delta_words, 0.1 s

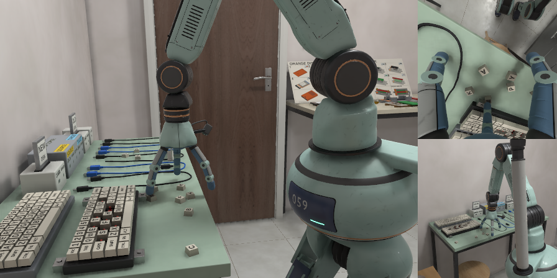R -79 296 806, 0 100 0, 16 0 -99, 142, tips 0 -82 147, 71 41 146, -71 41 147. Base. Camera 1173, -1 23 97, 100 2 0

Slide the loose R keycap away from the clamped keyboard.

R down 3 tipaway 0t500500499i500500500m500500500 B500500500
